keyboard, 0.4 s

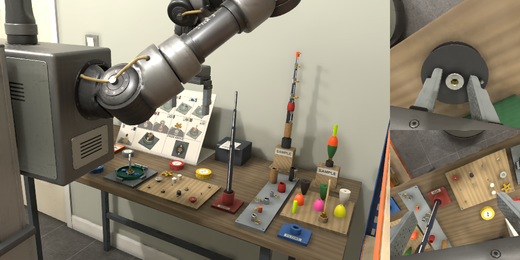R -8 247 968, 0 100 -1, -78 0 63, 110. L -609 532 1363, 0 100 0, -30 0 96, 36. Camera 561, 1 31 95, 100 -4 0

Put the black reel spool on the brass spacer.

L> f1 x36
